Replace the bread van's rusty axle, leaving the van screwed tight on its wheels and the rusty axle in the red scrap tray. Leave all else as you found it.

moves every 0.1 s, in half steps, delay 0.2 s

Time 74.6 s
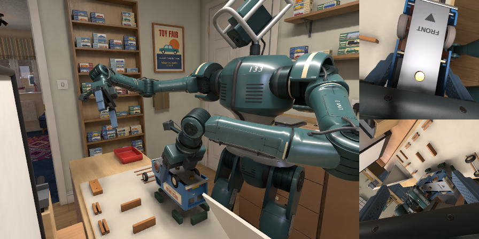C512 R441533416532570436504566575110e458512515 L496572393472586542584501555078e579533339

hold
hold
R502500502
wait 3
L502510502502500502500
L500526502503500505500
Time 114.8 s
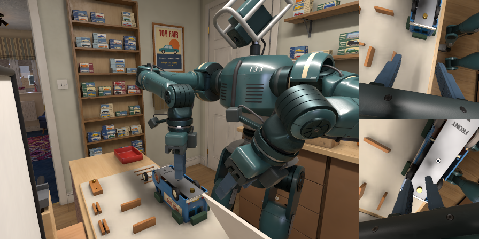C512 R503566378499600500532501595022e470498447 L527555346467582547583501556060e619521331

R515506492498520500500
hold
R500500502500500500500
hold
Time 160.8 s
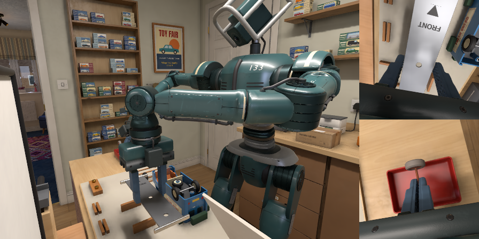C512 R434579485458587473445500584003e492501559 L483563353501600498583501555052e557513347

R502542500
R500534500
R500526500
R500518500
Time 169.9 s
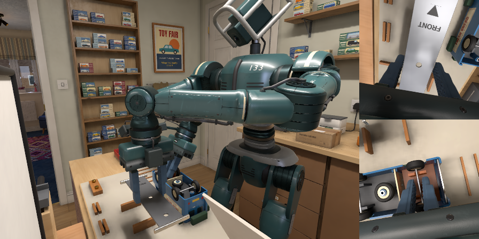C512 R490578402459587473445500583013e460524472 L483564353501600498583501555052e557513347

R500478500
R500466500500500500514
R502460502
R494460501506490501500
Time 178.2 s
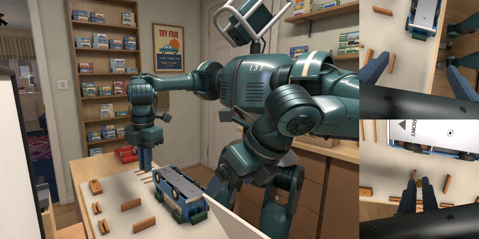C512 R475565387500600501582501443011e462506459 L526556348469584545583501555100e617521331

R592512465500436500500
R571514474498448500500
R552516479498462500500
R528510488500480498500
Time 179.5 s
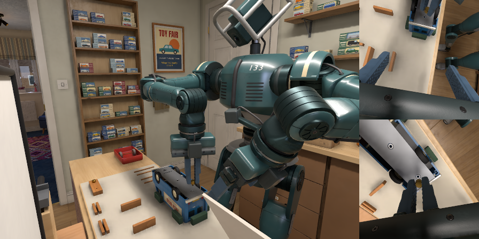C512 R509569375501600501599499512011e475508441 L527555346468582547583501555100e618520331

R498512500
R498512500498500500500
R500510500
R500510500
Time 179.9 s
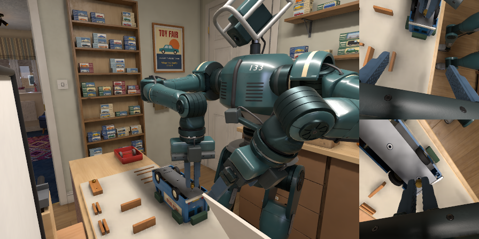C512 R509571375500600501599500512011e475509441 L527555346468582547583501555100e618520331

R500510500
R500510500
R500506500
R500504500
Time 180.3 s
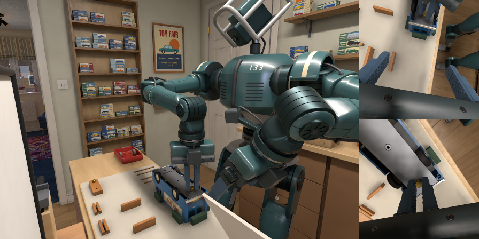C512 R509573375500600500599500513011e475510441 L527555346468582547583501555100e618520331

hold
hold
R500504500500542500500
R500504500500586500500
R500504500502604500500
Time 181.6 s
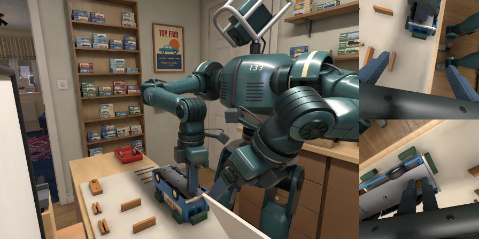C512 R509574375500600500522500403011e475512441 L527555346468582547583501555100e618520331

R500504500502606500500
R500504500500604500500
R500504500500604500500
R500504500500606500500
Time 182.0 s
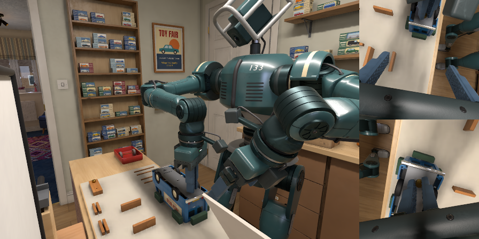C512 R509574374500600501447501415011e475513441 L527555346468582547583501555100e618520331

R500504500500606502500
R500504500500606500500
R500504500500604500500
R500504500500604500500
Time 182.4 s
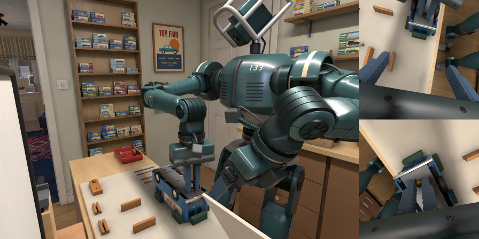C512 R509574374500600500403500477011e475515442 L527555346468582547583501555100e618520331

R500504500500606500500
R500504500500606500500
R500504500500604500500
R500504500500604500500
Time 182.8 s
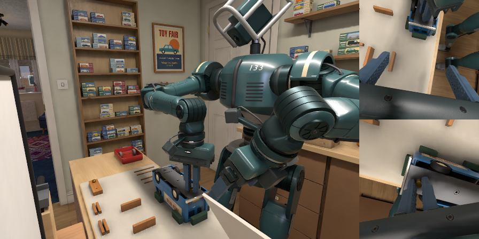C512 R509574374500600500415500552011e475517442 L527555346468582547583501555100e618520331

R500504500500606500500
R500504500500606500500
R500504500500606500500
R500504500500606500500
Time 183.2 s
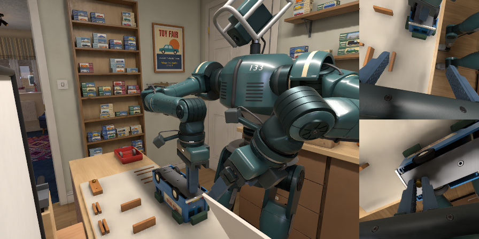C512 R509574374500600500476500597011e475518442 L527555346468582547583501555100e618520331

R498504500500598500500
R500504500500562500500
hold
hold
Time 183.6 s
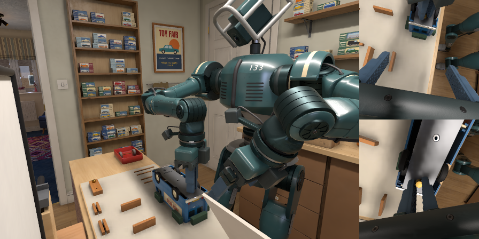C512 R509574374500600500549500587011e476521442 L527555346468582547583501555100e618520331

hold
R500500500
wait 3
R500502500500494500510
R500504500500482500509
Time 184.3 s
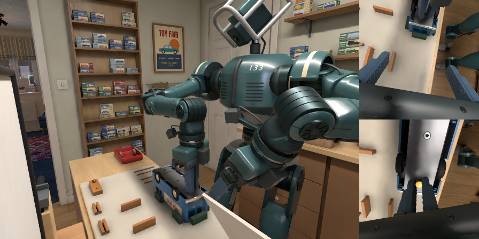C512 R509574374500600500557500582011e476521442 L527555346468582547583501555100e618520331

R498504500500448500500
R498502500500410500500
R500500500500392500500
R500500500500388500500
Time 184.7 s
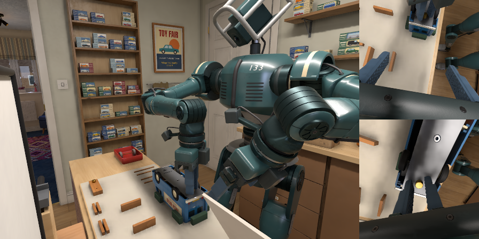C512 R509575374500600500532500595020e476521442 L527555346468582547583501555100e618520331

R500498500500388500500
R500498500500388500500
R502498500500388500500
R500500500502388500500
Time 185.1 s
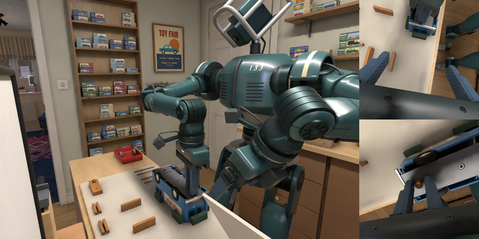C512 R509574374500600500451500587020e475518442 L527555346468582547583501555100e618520331

R500500500500388498500
R500500500500390498500
R500500500500390500500
R500500500500388500500
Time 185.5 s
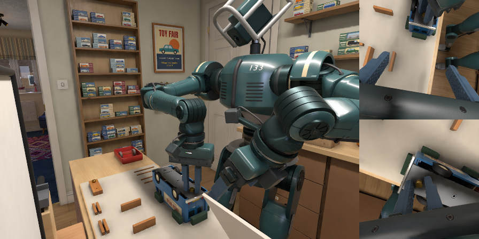C512 R509574374500600500402500522020e475516442 L527555346468582547583501555100e618520331

R500500500500388500500
R500498500500388498500
R500498500500388498500
R500500500500388500500
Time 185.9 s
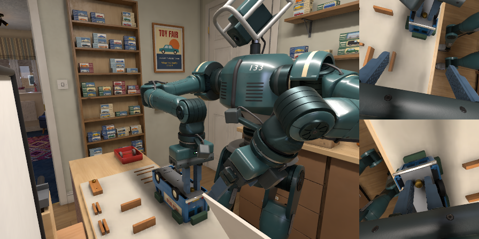C512 R509574375500600501418500443020e475514442 L527555346468582547583501555100e618520331

R500502500500388500500
R502500500500388500500
R500500500500390500500
R500500500500390498500
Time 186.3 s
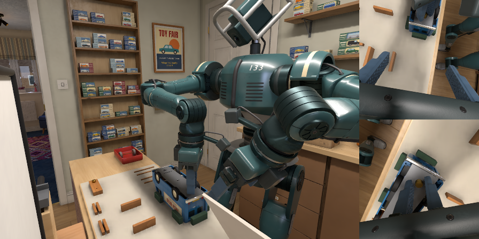C512 R509574375500600501488501401020e475512441 L527555346468582547583501555100e618520331

R500500500502388498500
R500498500500388500500
R500498500500388500500
R500500500500390500500
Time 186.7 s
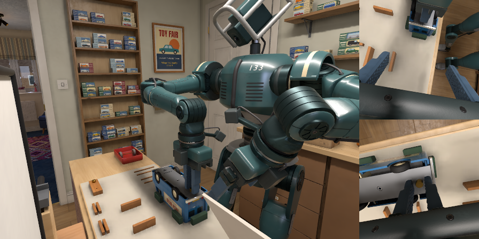C512 R509574375500600501566501425020e475511441 L527555346468582547583501555100e618520331

R500500498500390500500
R500500500500396500480
R500500500500440500500
R500500500500494500500
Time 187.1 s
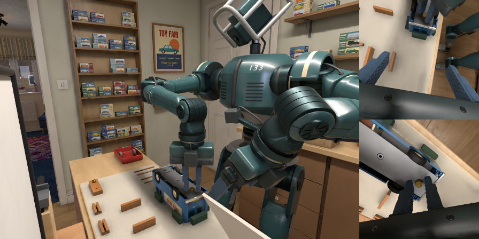C512 R509574374499600500600501497020e475510441 L527555346468582547583501555100e618520331

R500500500500550500500
R500500500500592500500
R500500500500610500500
R500500500500612500500
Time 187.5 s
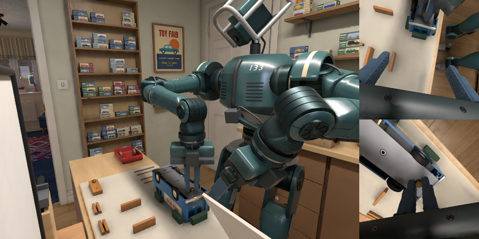C512 R509574374499600500599501489011e475510441 L527555346468582547583501555100e618520331

R500500500500612500500
R500500500500612500500
R500500500500612500500
R500500500500612500500
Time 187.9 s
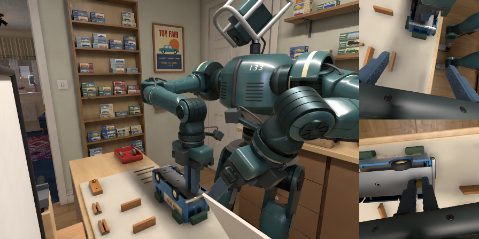C512 R509574374500600501558501418011e475511441 L527555346468582547583501555100e618520331

R500500500500610502500
R500500500500612502500
R500500500500612500500
R500500500500612500500
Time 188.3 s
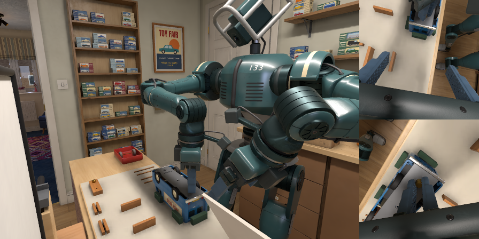C512 R509574375500600501478501402011e475512441 L527555346468582547583501555100e618520331

R500500500500612500500
R500500500500610502500e502514500
R500500500500610502500
R500500500500612500500
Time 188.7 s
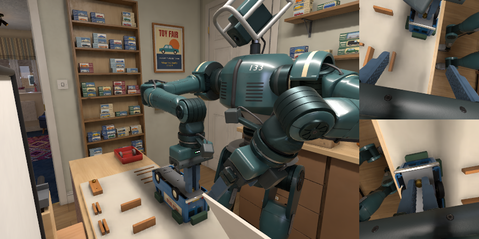C512 R509574375500600501413501451011e475513441 L527555346468582547583501555100e618520331

R500500500500612500500
R500500500500612500500
R500500500500612502500
R500500500500612502500
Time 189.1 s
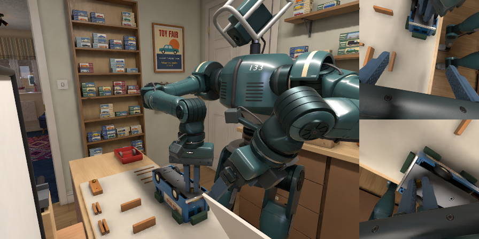C512 R509574374500600501405500532011e475515442 L527555346468582547583501555100e618520331

R500500500500612500500
R498500500500612500500
R498500500500610500500
R498500500500612502500
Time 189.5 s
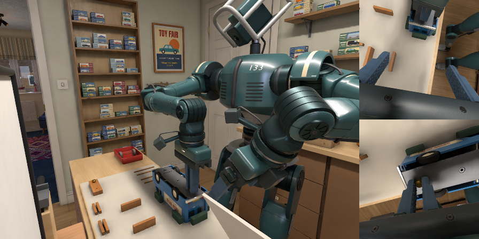C512 R509574374500600500460500592011e475517442 L527555346468582547583501555100e618520331

R498500500500612502500
R498500500500604502500
R498500500500566500500
hold
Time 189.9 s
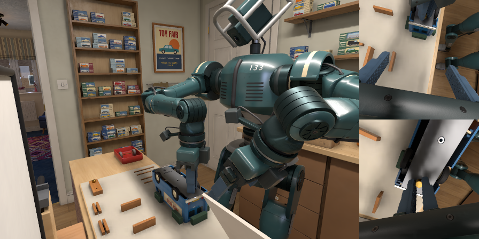C512 R509574374500600500541500591011e476520442 L527555346468582547583501555100e618520331

hold
hold
R498500500500494500510
R498500500500482500509
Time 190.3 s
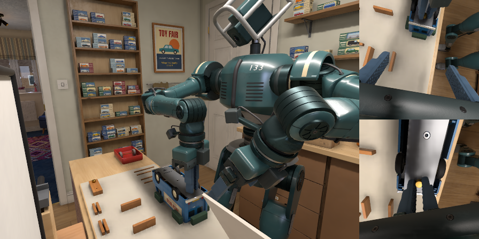C512 R509574374500600500558500582011e476521442 L527555346468582547583501555100e618520331

R500500500500444500500
R502500500500408500500
R502500500500392500500
R500500500500388500500
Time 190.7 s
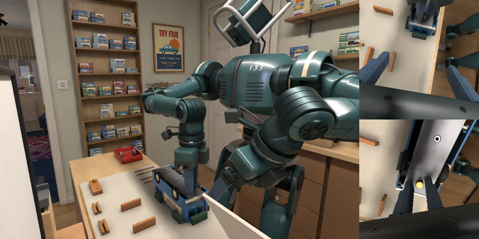C512 R509574374500600500532500595020e476520442 L527555346468582547583501555100e618520331

R500500500500388500500
R500500500500388498500
R500500500500388498500
R500500500500388500500
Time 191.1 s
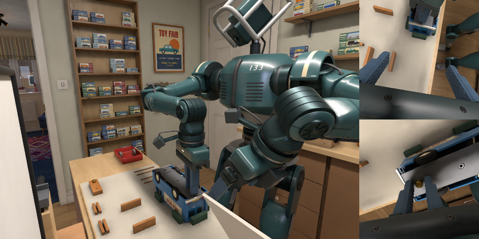C512 R509574374500600500451500587020e475517442 L527555346468582547583501555100e618520331

R500500500500388500500
R502500500500388500500
R500500500500388500500
R500500500500388498500
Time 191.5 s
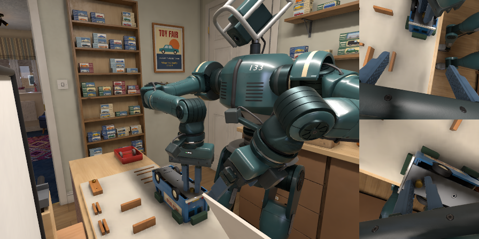C512 R509574374500600500403500522020e475515442 L527555346468582547583501555100e618520331

R500498500500390498500
R500500500500390500500
R500500500500388500500
R500500500500388500500
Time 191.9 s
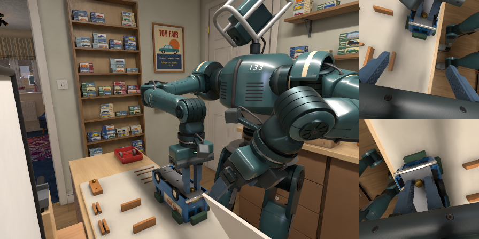C512 R509574374500600501418501443020e475513441 L527555346468582547583501555100e618520331

R500500500500388498500
R500500500500388498500
R500500500500388500500
R500500500500388500500
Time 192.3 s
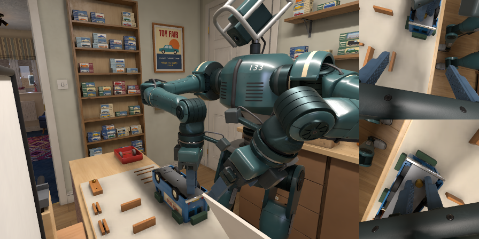C512 R509574374500600501478501403020e475512441 L527555346468582547583501555100e618520331

R500500500500388500500
R500500500500388500500
R500500500500390500500
R500500500500390498500
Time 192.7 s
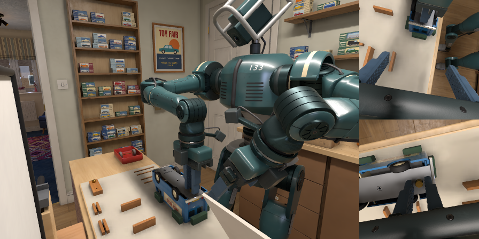C512 R509574374500600500566501425020e475511441 L527555346468582547583501555100e618520331

R500500500502388500500
R500500500500396500480
R500500500500442500500
R500500500500496500500
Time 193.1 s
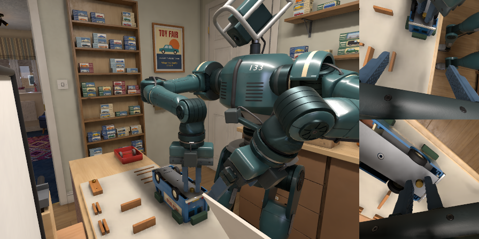C512 R509574374499600500600501498020e475510441 L527555346468582547583501555100e618520331

R500500500500550500500
R500500500500590500500
R500500500500608500500
R500500500500612500500
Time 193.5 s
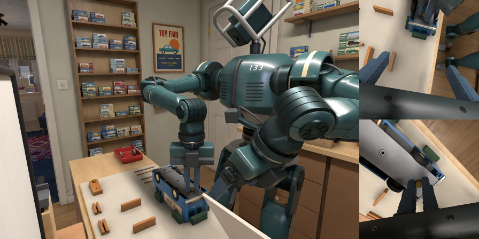C512 R509574375500600500599500489012e475510441 L527555346468582547583501555100e618520331

R500500500500612500500
R500500500500612502500
R500500500500612502500
R500500500500612500500
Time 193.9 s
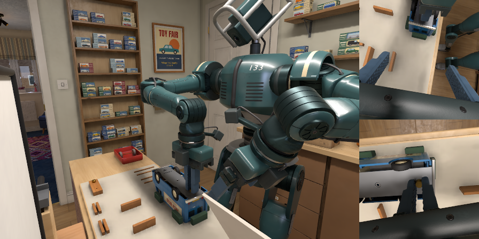C512 R509574375500600500558500419012e475511441 L527555346468582547583501555100e618520331

R500500500500612500500
R500500500500612500500
R500500500500612500500
R500500500500610500500
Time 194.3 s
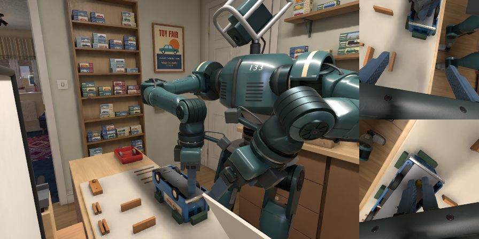C512 R509574374500600501478501402012e475512441 L527555346468582547583501555100e618520331

R500500500500612500500e500512502
R500500500500612502500
R500500500500610502500
R500500500500610500500
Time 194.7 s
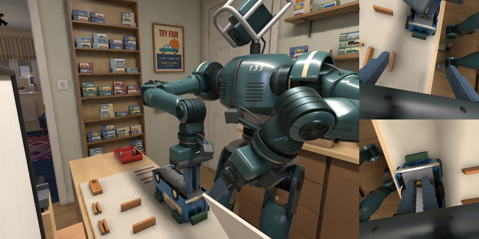C512 R509574374500600500413501451012e475513442 L527555346468582547583501555100e618521331

R500500500500612500500
R500500500500612500500
R500500500500612502500
R500500500500612502500
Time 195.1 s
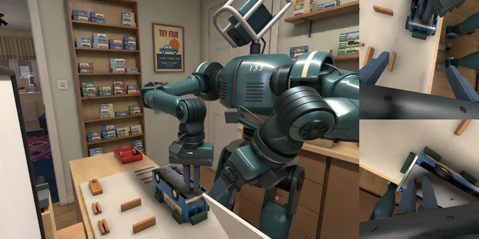C512 R509574374500600500405500532012e475515442 L527555346468582547583501555100e618521331

R500500500500612500500
R500500500500612500500
R500500500500612500500
R500500500500610500500
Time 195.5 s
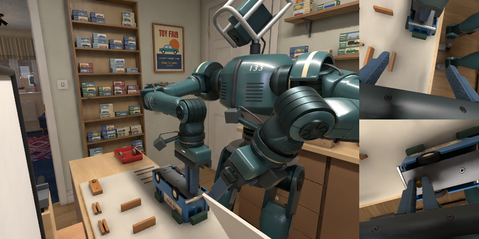C512 R509574374500600500460500592012e475517442 L527555346468582547583501555100e618521331

R500500500500612500500
R500500500500604500500
R500500500500564500500
R500500500500524500500
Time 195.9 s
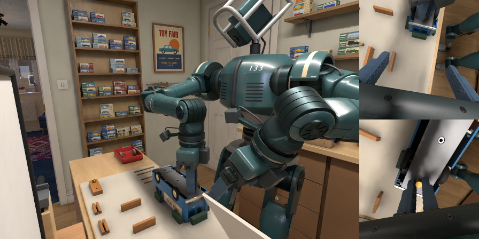C512 R509574374500600500541500591012e475519442 L527555346468582547583501555100e618521331

hold
hold
R500500500500494500510
R500500500500480500509
